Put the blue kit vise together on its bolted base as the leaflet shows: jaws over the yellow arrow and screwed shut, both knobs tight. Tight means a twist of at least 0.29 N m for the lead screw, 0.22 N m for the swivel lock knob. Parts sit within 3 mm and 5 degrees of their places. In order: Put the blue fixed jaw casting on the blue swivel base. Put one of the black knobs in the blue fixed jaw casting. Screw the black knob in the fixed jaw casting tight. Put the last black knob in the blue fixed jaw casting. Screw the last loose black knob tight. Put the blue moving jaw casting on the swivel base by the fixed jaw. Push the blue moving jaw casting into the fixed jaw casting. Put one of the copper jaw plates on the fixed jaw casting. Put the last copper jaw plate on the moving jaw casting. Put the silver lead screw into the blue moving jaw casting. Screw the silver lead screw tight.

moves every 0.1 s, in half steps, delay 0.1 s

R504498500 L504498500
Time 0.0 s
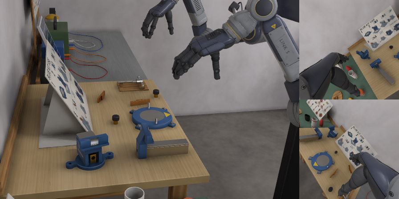C525 R514594612500600500419500441096t515488623i521606624m504606625r487607622l472604602e567609647 L535587481488599510599511512096t515512623i521394624m504394625r487393622l472396602e609602462

B504503495
B515511484
B527519473
B532522468
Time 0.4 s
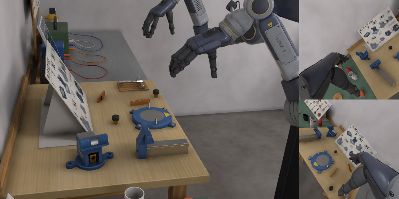C525 R515594614500600499417500444096t515488623i521606624m504606625r487607622l472604602e567609646 L531586482488599510599511509096t515512623i521394624m504394625r487393622l472396602e606602459

B528520473
B516512484
hold
hold
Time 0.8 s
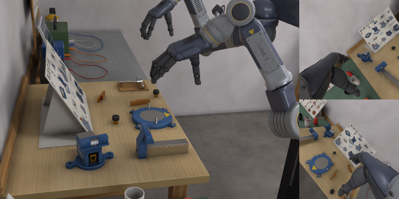C525 R513594607501600501414501450096t515488623i521606624m504606625r487607622l472604602e570609639 L520588474490599512599510502096t515512623i521394624m504394625r487393622l472396602e594602450

hold
R498500496
hold
hold
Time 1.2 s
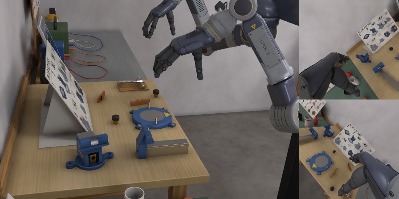C525 R515594611500600500413500450096t515488623i521606624m504606625r487607622l472604602e570609640 L522587478489599511599511502096t515512623i521394624m504394625r487393622l472396602e594602451

hold
hold
hold
hold
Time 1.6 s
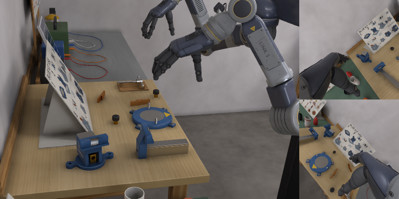C525 R514594610500600500413500450096t515488623i521606624m504606625r487607622l472604602e570609639 L522587477489599511599511502096t515512623i521394624m504394625r487393622l472396602e594602450

R498498494
R488500484498498498500
R472504470496498496500e480494492
R454510452494498494500e472490488
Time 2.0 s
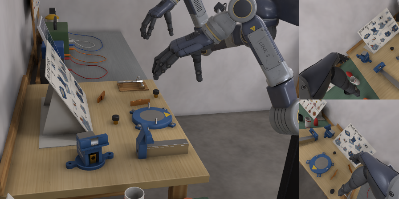C525 R512595608502600499414501449096t515488623i521606624m504606625r487607622l472604602e569609639 L522587477489599511599511502096t515512623i521394624m504394625r487393622l472396602e594602450

R439518432492498492500e460488480
R427526411490496492500e448488470
R417534391490498490500e440484462
R413542373492500488500e434478453
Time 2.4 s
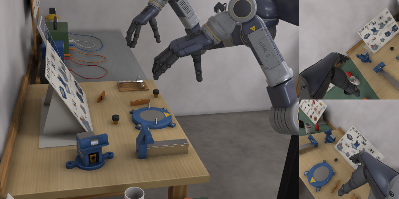C525 R497600591509599492415504447096t515488623i521606624m504606625r487607622l472604602e560606634 L522587477489599511599511502096t515512623i521394624m504394625r487393622l472396602e594602450

R417554357496502488500e432476443
R421564349500502492500e433476433
R429572345502504496500e435474425
R439574346504506498500e443476420
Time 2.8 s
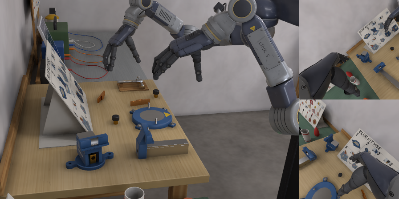C525 R479613559518598491415511448096t515488623i521606624m504606625r487607622l472604602e545601622 L522587477489599511599511502096t515512623i521394624m504394625r487393622l472396602e594602450

R449574352506508502500e447474412
R457570362506506508500e455472412
R463562374506506514500e463472412
R469550388506504518500e473476416
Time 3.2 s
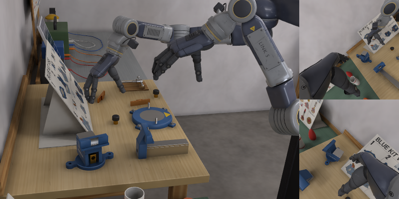C525 R467630527517599495413512452096t515488623i521606624m504606625r487607622l472604602e533594603 L522587477489599511599511502096t515512623i521394624m504394625r487393622l472396602e594602450

R475536402506502518500e483480422
R479526416504502518500e487482426
R485516432502502518500e492484442
R490508448500500514500e496492454
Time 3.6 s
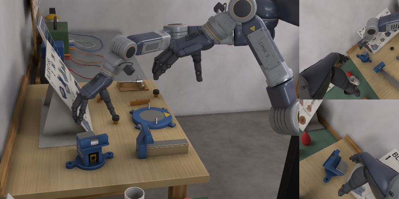C525 R461638507504600499411503454096t515488623i521606624m504606625r487607622l472604602e529589585 L522587477489599511599511502096t515512623i521394624m504394625r487393622l472396602e594602450

R494504466500500510500e498496466
R498500484500500506500e500498482
Re500500492
hold
